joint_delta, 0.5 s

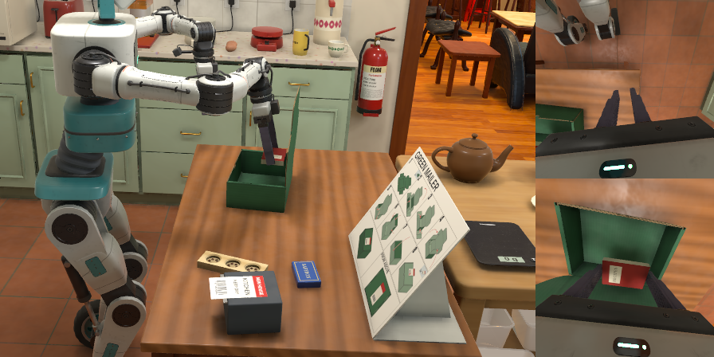R joints 87 25 -90 91 74 -87 82, 534 -100 916, 22 -6 -97, 25 97 0, 99. L joints 89 58 -84 129 90 -93 71, 357 220 947, 4 0 -100, 0 100 0, 26. Torso joints 362. Base. Camera 220 -1794 1614, 16 90 -41, 99 -15 5

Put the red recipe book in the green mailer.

R420464446428427596513494 L495501497501494505500500 T504 B500500500
